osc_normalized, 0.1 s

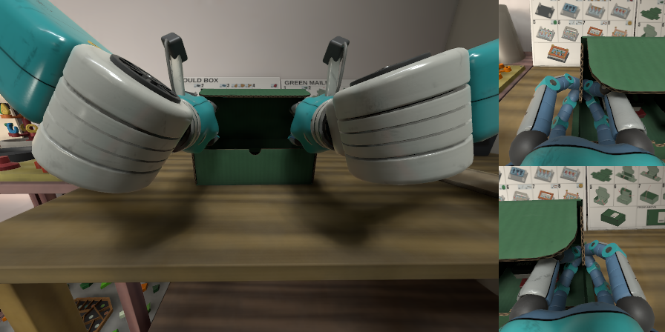R 505 -105 107, 100 -1 -6, -5 -70 -72, 0, tips 0 -5 121, 9 0 121, 0 8 123, -6 0 122. L 500 88 110, 100 2 -4, 4 -70 71, 1, tips 0 5 121, 10 0 120, 0 -9 123, -6 0 123. Base. Head 0 17. Camera 170 0 126, 96 0 -30, 0 -100 0

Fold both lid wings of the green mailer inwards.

[0.000, 0.000, 0.000, 0.000, 0.000, 0.000, 1.00, 0.000, 0.000, 0.000, 0.000, 0.000, 0.000, 0.000, 0.000, 0.000, 0.000, 0.000, 0.000, -0.003, 0.003, 0.000, 0.003, -0.002, -0.003, 0.95, 0.000, 0.016, 0.005, 0.012, 0.000, 0.001, 0.000, -0.017, 0.004, -0.015, 0.000, 0.005, 0.000, 0.000, 0.000, 0.000, 0.000]
